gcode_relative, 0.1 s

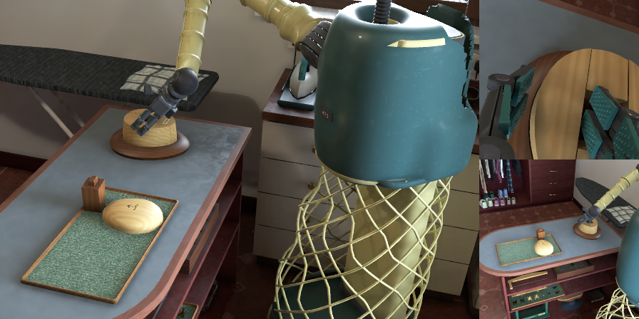R 590 -484 904, 47 -44 -77, -68 -73 1, 64. Base. Camera 1284 1393 1917, -43 -75 -50, -88 47 5

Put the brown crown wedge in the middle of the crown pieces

G91 G1 X-0.9 Y0.6 Z1.9
